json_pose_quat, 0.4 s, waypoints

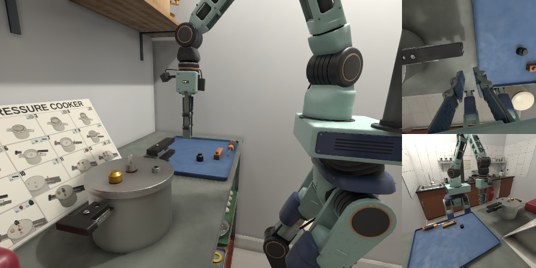R 445 91 977, 1 1 -100, 16 -99 -1, 23. Base. Camera 235 719 1124, 25 -94 -23, -97 -26 2
{"arm": {"position": [0.445, 0.091, 0.977], "rotation": [0.003, -0.997, -0.079, -0.004], "gripper": 0.023}, "base": [0.000, 0.000, 0.000]}

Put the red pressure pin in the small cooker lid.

{"arm": {"position": [0.413, -0.058, 0.922], "rotation": [0.000, -0.997, -0.078, -0.002]}}
